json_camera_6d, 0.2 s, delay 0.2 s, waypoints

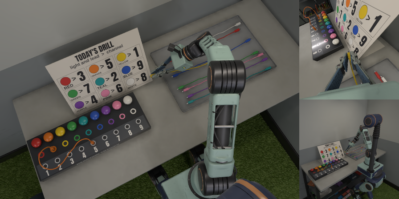R 29 -122 1166, -70 37 61, -20 -92 33, 11. Base. Camera 1178, -1 -35 -94
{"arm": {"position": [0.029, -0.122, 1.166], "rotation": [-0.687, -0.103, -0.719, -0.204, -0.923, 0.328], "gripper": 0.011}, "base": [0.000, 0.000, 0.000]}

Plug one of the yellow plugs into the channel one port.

{"arm": {"position": [-0.032, -0.079, 1.102], "rotation": [-0.780, -0.074, -0.621, -0.178, -0.926, 0.334], "gripper": 0.000}, "base": [0.000, 0.000, 0.000]}
